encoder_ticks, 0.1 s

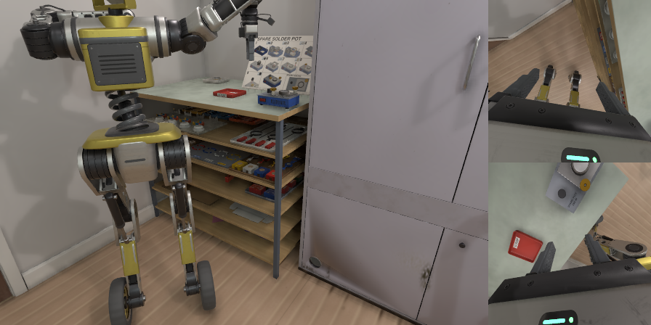R joints 41 134 -43 121 -59 80 -85, 214 -474 1048, -1 1 -100, -99 14 1, 58. L joints 102 15 -90 95 -78 92 -100, 403 -1 1003, 0 0 -100, 0 -100 0, 110. Torso joints 384. Base. Camera -1044 -118 1156, 88 -22 -41, -26 -97 -3
2514,3575,1555,3420,1382,2959,1080,58,3210,2218,1020,3132,1160,3091,915,110,384,0,0,2048

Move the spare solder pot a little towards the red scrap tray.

2536,3592,1481,3402,1360,2932,1306,58,3210,2219,1020,3132,1160,3091,915,110,384,0,0,2048
